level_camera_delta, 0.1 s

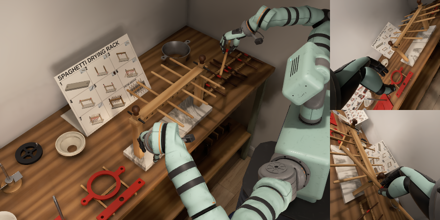R 258 895 1200, -10 99 4, -97 -11 24, 5, tips 12 33 104, 17 51 107, 3 50 107. L -37 864 659, 0 100 0, 56 0 -83, 35, tips 12 -16 105, 18 -63 105, 4 -63 105. Base. Camera 1250, 0 72 70, 100 -1 0

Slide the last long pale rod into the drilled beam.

R484487462500481500495t500509497i500496499m501495498 L500500500500500500499t500501500i500499500m499500501 B500500500
